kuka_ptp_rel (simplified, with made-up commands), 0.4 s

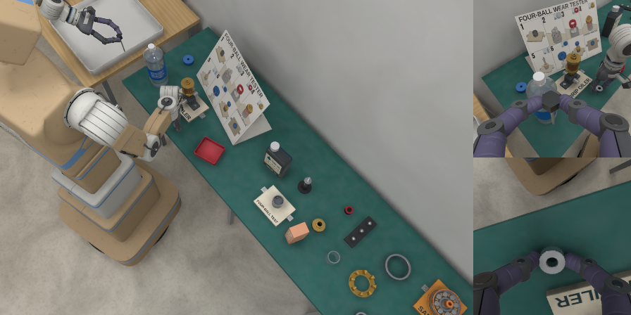R joints 11 1 -16 70 -19 -80 -20, 347 -191 753, 0 0 -100, 58 81 0, 23, tips 0 -20 145, 0 19 146. L joints 34 41 -40 122 -55 -25 161, 405 89 1064, 43 -69 -58, -85 -52 0, 13, tips 0 14 146, 0 -16 146. Torso joints 630. Base. Camera -211 -814 2274, 35 19 -92, 56 -83 3

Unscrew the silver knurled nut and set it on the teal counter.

R: PTP_REL {A1 0.00, A2 0.05, A3 -0.18, A4 -0.28, A5 0.10, A6 0.31, A7 0.05}
R: GRIP(22.2)
R: SET_thumb({thumb_x 0.0, thumb_y -17.4, thumb_z 6.6})
R: SET_index({index_x 0.0, index_y 23.9, index_z 9.8})
L: PTP_REL {A1 0.03, A2 -0.02, A3 0.00, A4 -0.05, A5 -0.02, A6 0.02, A7 0.00}
L: GRIP(0.0)
